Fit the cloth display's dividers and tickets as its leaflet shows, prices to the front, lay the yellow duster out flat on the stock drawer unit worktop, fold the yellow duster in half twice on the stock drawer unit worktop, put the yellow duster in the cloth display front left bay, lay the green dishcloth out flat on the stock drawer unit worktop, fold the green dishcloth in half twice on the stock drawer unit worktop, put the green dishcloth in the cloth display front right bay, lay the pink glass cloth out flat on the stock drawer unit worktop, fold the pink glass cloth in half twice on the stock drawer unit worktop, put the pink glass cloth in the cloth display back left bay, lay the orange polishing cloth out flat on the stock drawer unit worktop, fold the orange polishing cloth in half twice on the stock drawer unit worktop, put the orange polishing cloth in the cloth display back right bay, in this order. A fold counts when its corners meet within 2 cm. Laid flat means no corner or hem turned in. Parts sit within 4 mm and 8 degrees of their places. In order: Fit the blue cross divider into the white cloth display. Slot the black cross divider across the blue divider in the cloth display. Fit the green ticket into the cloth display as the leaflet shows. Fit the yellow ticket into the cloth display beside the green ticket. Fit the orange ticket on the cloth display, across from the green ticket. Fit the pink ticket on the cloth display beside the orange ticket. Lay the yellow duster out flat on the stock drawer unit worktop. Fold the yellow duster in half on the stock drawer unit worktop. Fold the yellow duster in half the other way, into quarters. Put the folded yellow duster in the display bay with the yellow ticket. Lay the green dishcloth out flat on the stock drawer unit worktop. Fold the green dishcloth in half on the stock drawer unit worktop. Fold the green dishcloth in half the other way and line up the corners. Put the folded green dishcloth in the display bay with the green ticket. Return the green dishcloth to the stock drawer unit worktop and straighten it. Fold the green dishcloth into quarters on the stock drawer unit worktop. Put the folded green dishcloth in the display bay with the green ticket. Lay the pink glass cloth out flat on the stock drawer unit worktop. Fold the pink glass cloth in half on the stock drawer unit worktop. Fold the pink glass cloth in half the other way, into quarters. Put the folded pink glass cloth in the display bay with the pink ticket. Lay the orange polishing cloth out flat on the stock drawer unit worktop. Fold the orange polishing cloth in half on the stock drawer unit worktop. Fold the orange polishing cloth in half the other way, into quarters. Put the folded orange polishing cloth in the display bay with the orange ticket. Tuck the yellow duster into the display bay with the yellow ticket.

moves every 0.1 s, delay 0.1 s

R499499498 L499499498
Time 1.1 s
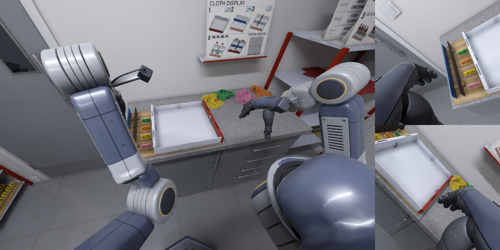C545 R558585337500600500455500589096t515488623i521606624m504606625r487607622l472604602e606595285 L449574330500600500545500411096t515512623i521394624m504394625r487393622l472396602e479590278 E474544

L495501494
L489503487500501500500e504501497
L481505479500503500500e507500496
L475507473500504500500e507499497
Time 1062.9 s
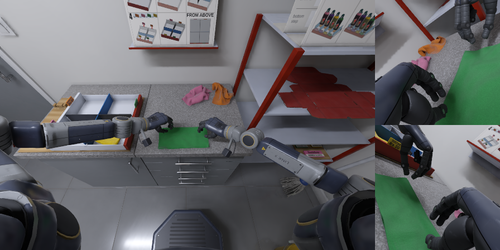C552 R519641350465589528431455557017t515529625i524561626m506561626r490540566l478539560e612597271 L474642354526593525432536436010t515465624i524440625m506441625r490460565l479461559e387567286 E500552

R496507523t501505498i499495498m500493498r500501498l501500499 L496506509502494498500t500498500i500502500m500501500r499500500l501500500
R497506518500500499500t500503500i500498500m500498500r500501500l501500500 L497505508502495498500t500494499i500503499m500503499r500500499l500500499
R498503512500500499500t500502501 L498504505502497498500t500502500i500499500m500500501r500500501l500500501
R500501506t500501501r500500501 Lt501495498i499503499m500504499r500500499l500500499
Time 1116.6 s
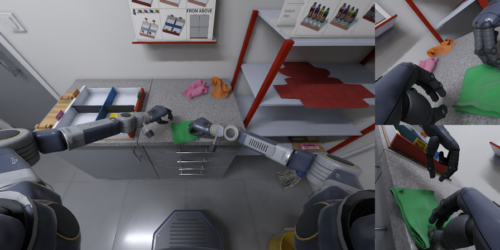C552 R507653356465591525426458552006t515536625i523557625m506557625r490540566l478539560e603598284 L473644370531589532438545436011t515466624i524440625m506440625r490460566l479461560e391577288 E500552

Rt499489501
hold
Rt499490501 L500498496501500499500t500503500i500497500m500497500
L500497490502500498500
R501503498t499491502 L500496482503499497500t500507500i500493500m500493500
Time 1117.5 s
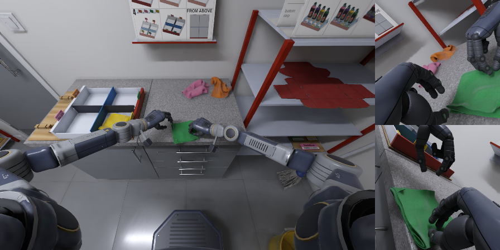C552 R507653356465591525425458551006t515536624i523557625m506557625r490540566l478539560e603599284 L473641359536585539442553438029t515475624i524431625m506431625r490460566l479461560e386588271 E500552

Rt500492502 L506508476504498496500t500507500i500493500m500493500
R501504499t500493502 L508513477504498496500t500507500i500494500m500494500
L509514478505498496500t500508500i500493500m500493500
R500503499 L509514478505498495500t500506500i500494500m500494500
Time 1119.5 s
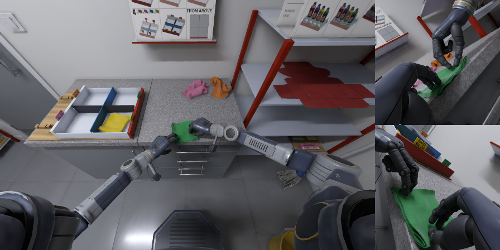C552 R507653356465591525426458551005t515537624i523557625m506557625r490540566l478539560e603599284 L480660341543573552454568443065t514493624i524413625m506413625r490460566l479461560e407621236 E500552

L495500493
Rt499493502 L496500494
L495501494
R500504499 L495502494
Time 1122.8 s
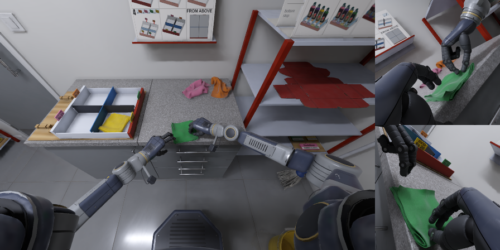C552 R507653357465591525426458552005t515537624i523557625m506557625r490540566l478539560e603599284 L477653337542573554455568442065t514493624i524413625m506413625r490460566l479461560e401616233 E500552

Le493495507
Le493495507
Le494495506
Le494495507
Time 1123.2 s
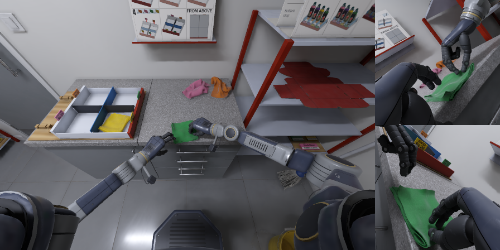C552 R507653357465591525426458552005t515537624i523557625m506557625r490540566l478539560e603599284 L477653337542573554455568442065t514493624i524413625m506413625r490460566l479461560e398614236 E500552

Le494495507
Le494495507
Le494494508
Le493493509
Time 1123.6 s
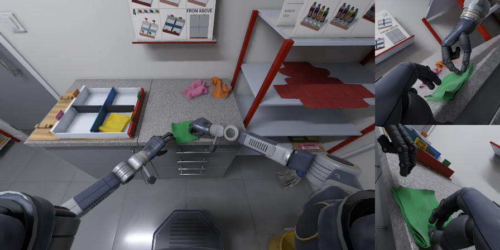C552 R507653357465591525426458552005t515537624i523557625m506557625r490540566l478539560e603599284 L477653337542573554455568442065t514493624i524413625m506413625r490460566l479461560e395612239 E500552

Rt499493502 Le492493510
Le492492511
Le492490513
Le491489516
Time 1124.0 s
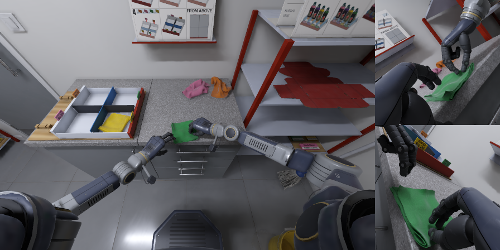C552 R507653357465591525426458552005t515537624i523557625m506557625r490540566l478539560e603599284 L477653337542573554455568442065t514493624i524413625m506413625r490460566l479461560e391608243 E500552

Le490487519
Le490484523
Le490480528
L501501500500499500500e494484525
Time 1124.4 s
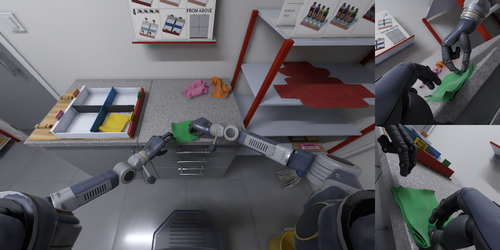C552 R507653357465591525426458552005t515537624i523557625m506557625r490540566l478539560e603599284 L477653337542573554455568442065t514493624i524413625m506413625r490460566l479461560e387600253 E500552

L503501501500498500500e501498510
L505502503500496500500e507512495
Rt499492502 L508504504500495500500
L509506504500494500500
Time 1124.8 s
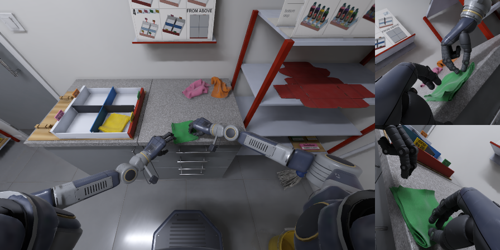C552 R508653356465591525426458552005t515537624i523557625m506557625r490540566l478539560e603599284 L478654338539573555458568440065t514493624i524413625m506413625r490460566l479461560e389604254 E500552

L508506505500493500500
L506507503500494500500
L504509501501494501500
Rt499492501 L503510500500494501500
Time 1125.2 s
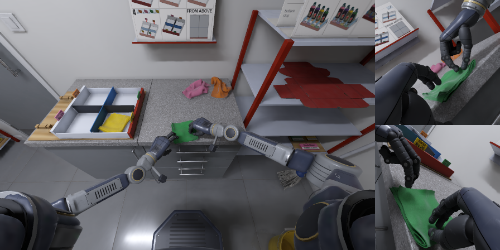C552 R507653357465591525426458552005t515537625i523557625m506557625r490540566l478539560e603599284 L481657340534573559464568436065t514493624i524413625m506413625r490460566l479461560e396613248 E500552

L502508499500496500500
L500505498500497500500
L498503497
L497502495
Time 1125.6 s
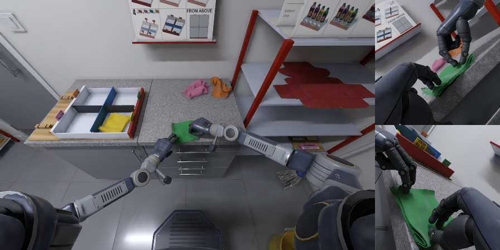C552 R507653356465591525426458552005t515537624i523557625m506557625r490540566l478539560e603599284 L481660340530574561467568434065t514493624i524413625m506413625r490460566l479461560e399615246 E500552

L496501495
L496500495
L497501495
L497501495
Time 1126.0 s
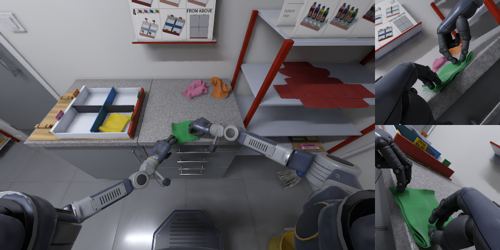C552 R507653357465591525426458552005t515537624i523557625m506557625r490540566l478539560e603599284 L480661338530574561467568434065t514493624i524413625m506413625r490460566l479461560e397614245 E500552

L497502495
L497502495
L496503496
L497503496
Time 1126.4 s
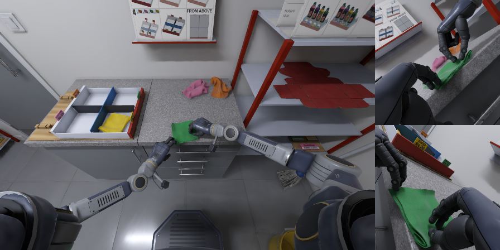C552 R507653357465591525426458552005t515537624i523557625m506557625r490540566l478539560e603599284 L478661336530574561467568434065t514493624i524413625m506413625r490460566l479461560e396612245 E500552

L498504496
L498504496
L499505497
Rt500493502 L499505497
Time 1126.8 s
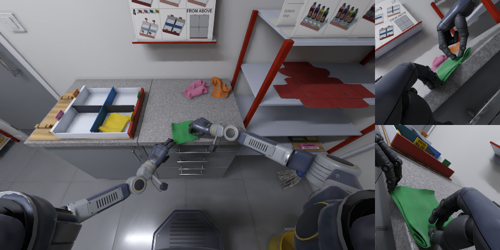C552 R507653357465591525426458552005t515537624i523557625m506557625r490540566l478539560e603599284 L477663335530573561467568434066t514493624i524413625m507412625r490460566l479461560e395612245 E500552

R500503499
Lm500504500
Lm500505500
Lm500506500
hold
Lm500507500
Lm500508500
hold
Lm499509500
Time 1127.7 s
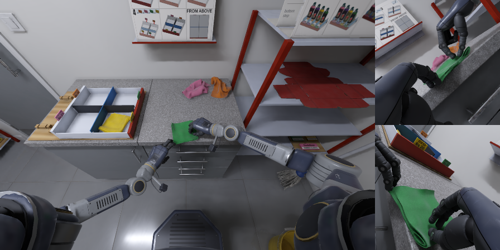C552 R507653357465591525426458552005t515537624i523557625m506557625r490540566l478539560e603599284 L477664334530573561467568435067t514494624i524413625m506410626r490460566l479461560e395612245 E500552

hold
Lm499510499
Lm500510499
hold
Lm500505500
Lm500496500
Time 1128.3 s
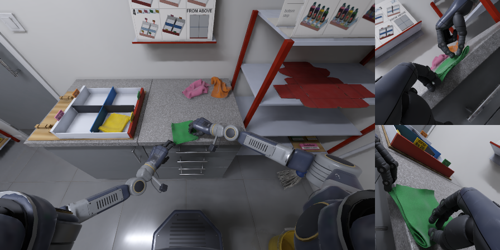C552 R507653357465591525426458552005t515537624i523557625m506557625r490540566l478539560e603599284 L477664334530574561467568434063t514494624i524413625m506419625r490460566l479461560e395612245 E500552

Lm500494500
Lm500495500
hold
hold
L499499497
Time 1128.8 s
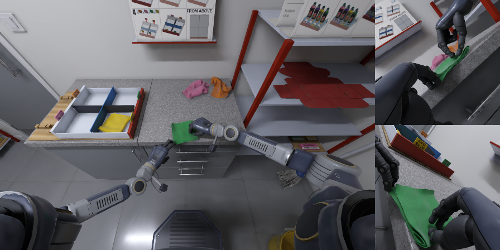C552 R507653357465591525426458552005t515537624i523557625m506557625r490540566l478539560e603599284 L477664334530574561467568434066t514494624i524413625m506413625r490460566l479461560e395612245 E500552

L497498495
L495494496500502500500
L495489497500503500500
Rt499493502 L497487499500504500500
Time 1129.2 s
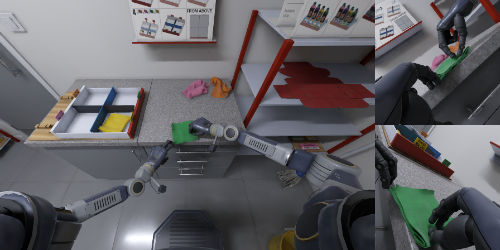C552 R507653357465591525426458552005t515537624i523557625m506557625r490540566l478539560e603599284 L476662333531574560466568435066t514494624i524413625m506413625r490460566l479461560e392609245 E500552

L498487500500504500500
L500488503500506500500
L502489507500507499500
R500504499 L503489509501507499500
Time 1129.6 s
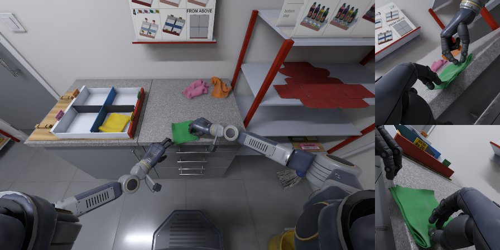C552 R507653357465591525426458552005t515537625i523557625m506557625r490540566l478539560e603599284 L475657334536574557461568437066t514494624i524413625m506413625r490460566l479461560e388603250 E500552

Rt499492502 L503490508500506500500
L502492506500505500500
R500503499 L502493504500504500500
hold
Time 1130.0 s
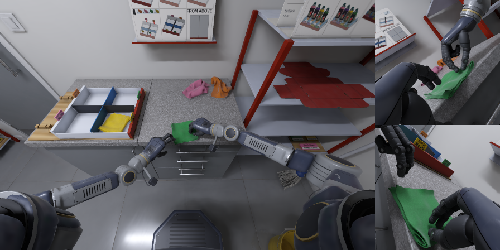C552 R507653356465591525426458552004t515538625i523557625m506557625r490540566l478539560e603599284 L476653337540573555456568441066t514494624i524413625m506413625r490460566l479461560e386599255 E500552

hold
hold
Rt500492501 L501501500501499500500
L502504500500498500500
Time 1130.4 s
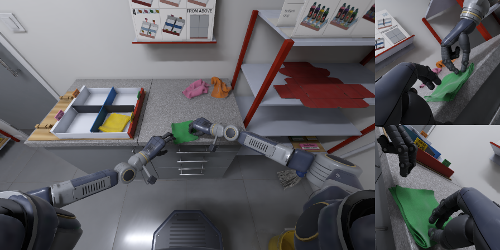C552 R507653356465591525425458551005t515537625i523557625m506557625r490540566l478539560e603599284 L477653337541574554455568442066t514494624i524413625m506413625r490460566l479461560e386599256 E500552

L502506500500497500500
L503507500500496500500
Rt499492501 L503507500500496500500
L502507500500497500500
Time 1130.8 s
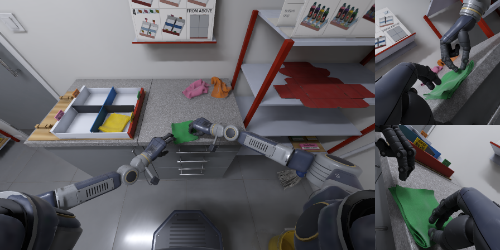C552 R507653356465591525426458552005t515537624i523557625m506557625r490540566l478539560e603599284 L478655337539573556459568439066t514494624i524413625m506413625r490460566l479461560e389604252 E500552

L501507500
L500508500
L500508499
L500507498
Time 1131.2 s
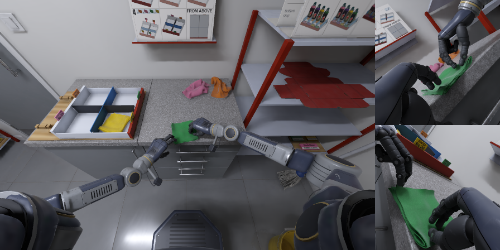C552 R507653356465591525426458552005t515537624i523557625m506557625r490540566l478539560e603599284 L478659338537573557460568439066t514494624i524413625m506413625r490460566l479461560e391606253 E500552

Rt499493502 L499507497
L498507497
R500504499 L498505498e499498505
Rt500493502 L499504498e499498505
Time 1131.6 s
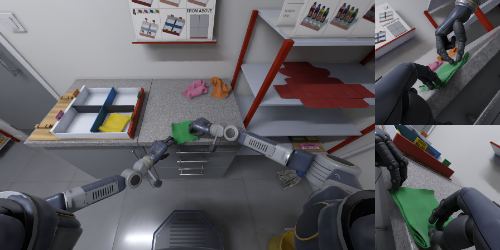C552 R507653356465591525426458552005t515537624i523557625m506557625r490540566l478539560e603599284 L477662337538573557460568439066t514494624i524413625m506413625r490460566l479461560e390605254 E500552

R500503499t500493502 L499502499
hold
Rt500493502 Li499501500
hold
hold
Lm500501501
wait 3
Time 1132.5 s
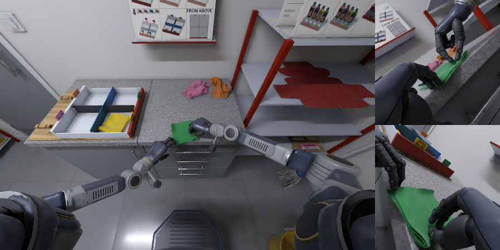C552 R507653357465591525426458552005t515537624i523557625m506557625r490540566l478539560e603599284 L477662337538573557460568439066t514494624i524412625m507412626r490460566l479461560e390605255 E500552

Li500502500m501501500
hold
Rt499494502
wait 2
Lm499501499
Rt499493502
Li499502500
hold
Rt499492501
hold
R500503499
Lm500502501
Rt499492501 Li500502501
hold
R500504499
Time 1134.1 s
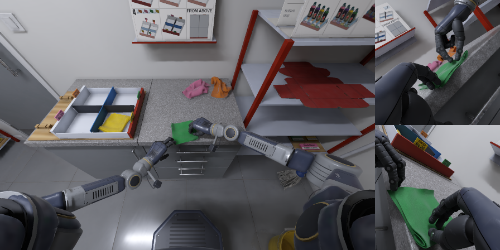C552 R507653357466591525425458551005t515537624i523557625m506557625r490540566l478539560e603599284 L477662337538573557460568439066t514494624i523413626m506413626r490460566l479461560e390605255 E500552

Li500502500m500501500
Rt500492502
R500503499
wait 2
R500500499t500493502 L500499499i500501499
R500497499 L500496499m500501499
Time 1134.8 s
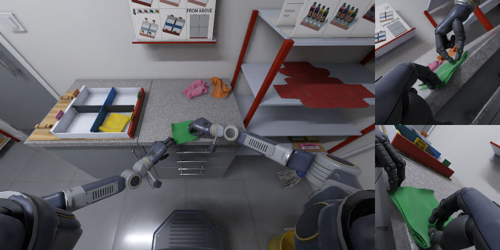C552 R507653357465591525426458552005t515537624i523557625m506557625r490540566l478539560e603598284 L477662337538573557460568439066t514494624i524413626m506413626r490460566l479461560e390605255 E500552

R500493499499499500500 L499492498
R500489498 L499489498i500499500
R501487498t500499500e505489504 L499488498500501500500m500499500
R503487498t500505499e505488503 L500488500500503500500
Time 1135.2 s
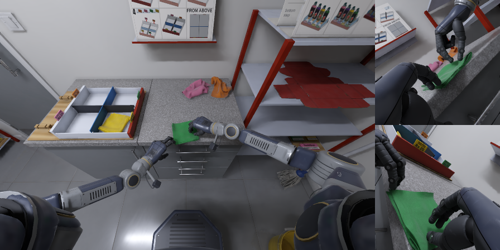C552 R507650356465591523425458551011t515531626i523557625m506557625r490540566l478539560e605595285 L477659336538574556460568439065t514494624i524414625m506414625r490460566l479461560e389603252 E500552

R504488498t500506499e505490500 L500487501501504500500
R504489498e505493499 L501488502501504500500
R504491498e504495499 L501490501500503500500
R503493499e503497500 L500493500
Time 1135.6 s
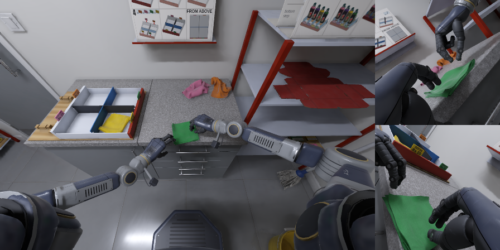C552 R509645356465591523425458551006t515536625i523557625m506557625r490540566l478539560e607591285 L477654337540573555456568441065t514494624i524413625m506413625r490460566l479461560e386599256 E500552

R501496499e501499500 L500496499500501500500
hold
R500499499
hold
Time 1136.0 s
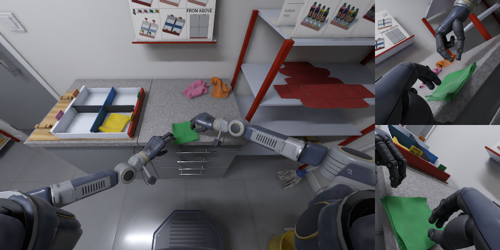C552 R510644356465591523425458551006t515536625i523557625m506557625r490540566l478539560e607591285 L477653337541574554455568442065t514494624i524413625m506413625r490460566l479461560e386598256 E500552

hold
Le504511487
Le508520475
Le511520473
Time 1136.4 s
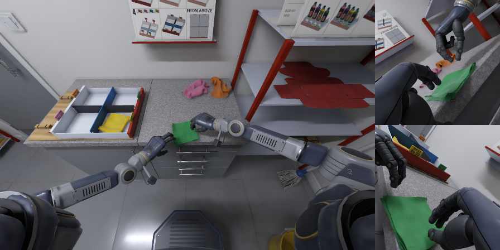C552 R510644356465591523425458551006t515536625i523557625m506557625r490540566l478539560e607590285 L477652337541573554455568442065t514494624i524413625m506413625r490460566l479461560e387602250 E500552

Le511517478
Le510514483
Le510512486
Le509509488
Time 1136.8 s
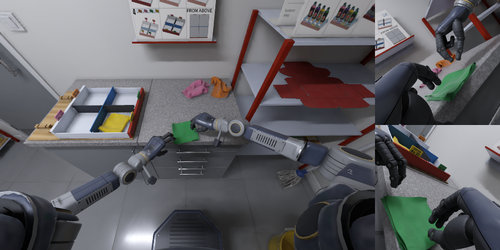C552 R510644356465591523425458551006t515536625i523557625m506557625r490540566l478539560e607591285 L477653337541573554455568442065t514494624i524413625m506413625r490460566l479461560e392609242 E500552

Le508508490
L500500499e507508492
Le507507493
Le507506494
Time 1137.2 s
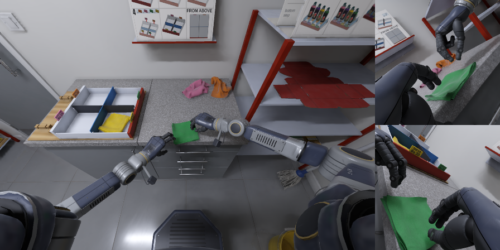C552 R510644356465591523425458551006t515536625i523557625m506557625r490540566l478539560e607591285 L477653337541573554455568442065t514494624i524413625m506413625r490460566l479461560e396612238 E500552

Le506505494
Le506505495
Le506505495
Le506505495
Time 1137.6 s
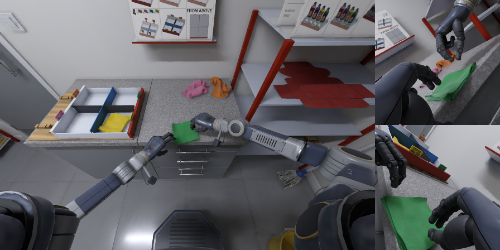C552 R510644356465591523425458551006t515536625i523557625m506557625r490540566l478539560e607591285 L477653337541573554455568442065t514494624i524413625m506413625r490460566l479461560e398614235 E500552

Le507505495
hold
Le504503497
hold
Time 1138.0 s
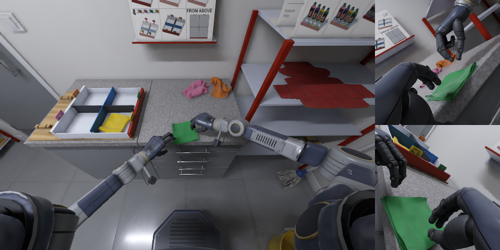C552 R510644356465591523425458551006t515536625i523557625m506557625r490540566l478539560e607591285 L477653337541573554455568442065t514494624i524413625m506413625r490460566l479461560e401616233 E500552

hold
hold
R502500496501502501500t500496500i500505500m500505500 L501500499i500499500
R504502492503504503500i500504500m500504500 L502500500t501501500m500499500
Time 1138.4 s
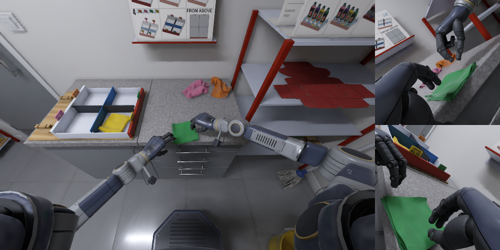C552 R510644355465591524426458552007t515536625i523558625m506558625r490540566l478539560e608590285 L477653337541573554455568442066t514494624i524413625m506413625r490460566l479461560e401616232 E500552

R506503488504505505500t500488500i500512500m500512500e507512480 L504500500
R508503485504506505500t500496500i500503500m500503500e505523470 L505500500500501500500i500499500m500498500
R508503485504507505500t500491500i500509500m500509500 L505499501t500501500
R507503485505507506500t500497500i500502500m500502500 L505499501t500502500i500498500
